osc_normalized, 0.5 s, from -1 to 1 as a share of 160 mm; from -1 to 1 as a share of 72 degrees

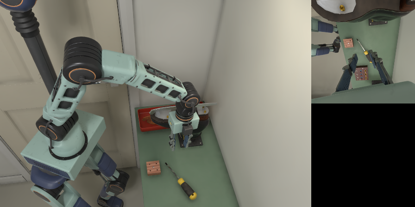R 438 160 999, -1 -5 -100, 79 61 -4, 44. Base. Camera 539 -384 1891, -23 61 -76, 94 35 0

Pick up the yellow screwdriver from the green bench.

[0.291, -0.328, -0.573, 0.166, 0.147, 0.175, 0.36, 0.000, 0.000, 0.000]
